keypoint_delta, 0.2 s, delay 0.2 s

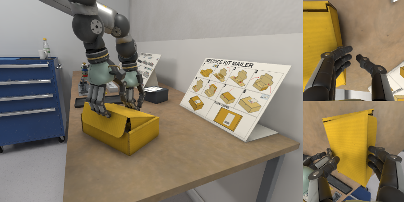R -120 178 512, 18 96 23, -57 29 -77, 72, tips 0 -45 145, 23 45 147, 0 45 147, -23 45 147. L -56 230 647, 16 99 2, 66 -12 74, 10, tips 0 15 145, 23 -12 146, 0 -12 146, -23 -14 147. Base. Camera 310, 1 31 95, 100 -3 0

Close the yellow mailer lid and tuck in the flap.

R503500504506495507498502499t500519500i500527496m500527496r500528495 L499506496505498506494500493t500500500i500491502m500492502r500494501 B500500500
